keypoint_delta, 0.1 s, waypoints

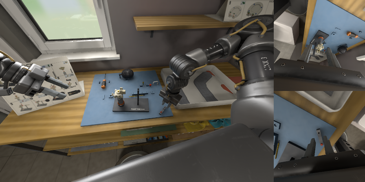R 186 502 311, 0 100 0, 74 0 -68, 25. L -318 301 258, 54 83 16, -28 -1 96, 46. Base. Head -16 50. Camera 1398, 0 76 65, 100 0 0

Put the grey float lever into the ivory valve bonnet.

R505523505500499500499499500 L501499501499502498497502497 B500500500 E503500
